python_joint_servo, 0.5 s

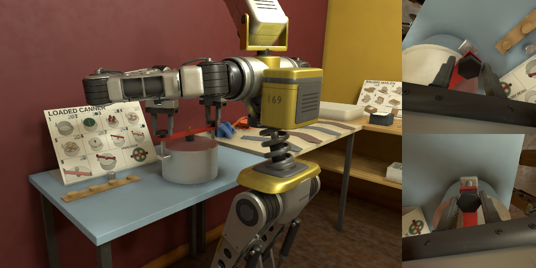R joints 91 36 -90 121 -90 90 165, 349 -96 200, 0 0 -100, -98 -17 0, 37. L joints 82 50 -81 126 88 -96 -165, 348 167 200, 0 0 -100, 87 50 0, 47. Torso joints 433. Base. Camera -543 821 469, 70 -67 -24, -69 -73 0
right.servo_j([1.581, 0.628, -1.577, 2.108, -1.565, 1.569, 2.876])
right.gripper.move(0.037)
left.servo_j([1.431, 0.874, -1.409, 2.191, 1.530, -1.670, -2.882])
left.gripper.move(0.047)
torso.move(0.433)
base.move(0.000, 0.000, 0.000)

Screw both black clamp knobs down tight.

right.servo_j([1.582, 0.626, -1.578, 2.113, -1.570, 1.570, 2.878])
right.gripper.move(0.048)
left.servo_j([1.431, 0.875, -1.408, 2.192, 1.530, -1.670, -2.881])
left.gripper.move(0.048)
